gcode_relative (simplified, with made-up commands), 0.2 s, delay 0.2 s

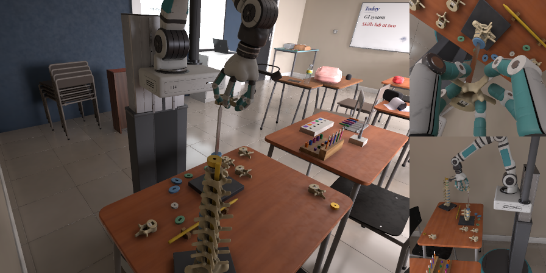R 454 -7 343, -24 -3 -97, -18 -98 8, 39, tips 0 -28 143, 26 -9 143, 14 19 142, -14 27 144, -27 -14 145. Base. Camera 978 -493 574, -72 54 -44, 58 81 5

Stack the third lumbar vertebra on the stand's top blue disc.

G91 G1 X-0.6 Y-0.2 Z-10.9 A0.0 B0.0 C0.0 S24.5
